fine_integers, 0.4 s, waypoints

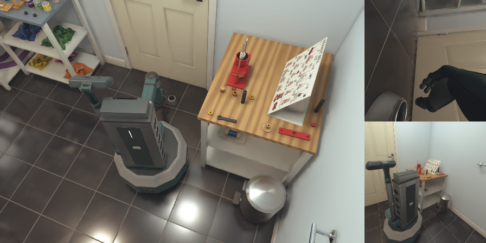R 606 -46 102, 55 -47 -69, 80 54 27, 22, tips 15 29 124, 24 66 125, 6 66 125. Base. Camera -856 -416 2125, 50 9 -86, 7 -100 -6
60606,-4559,10194,12065,19986,-1665,2170,1543,2910,12447,2391,6575,12531,628,6586,12545,0,0,0

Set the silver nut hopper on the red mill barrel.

61372,-6820,10475,16936,19387,1152,2319,1541,2769,12483,2381,6561,12532,626,6658,12567,14,0,3
